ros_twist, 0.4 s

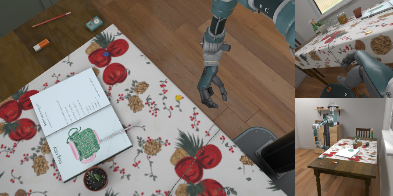R 110 -321 702, 0 88 -47, 100 1 1, 32, tips 15 23 124, 24 70 125, 6 70 126, -10 40 66, -21 39 59. Camera 521 -145 1669, -19 -33 -92, -81 58 -4

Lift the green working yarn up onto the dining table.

twist: {linear: {x: 0.000, y: 0.001, z: -0.084}, angular: {x: 0.00, y: 0.00, z: 0.00}}
gripper: {position: 0.032}
thumb: {thumb_x: 0.000, thumb_y: 0.000, thumb_z: 0.000}
index: {index_x: 0.000, index_y: 0.000, index_z: 0.000}
middle: {middle_x: 0.000, middle_y: 0.000, middle_z: 0.000}
ring: {ring_x: 0.000, ring_y: 0.000, ring_z: 0.000}
little: {little_x: 0.000, little_y: 0.000, little_z: 0.000}
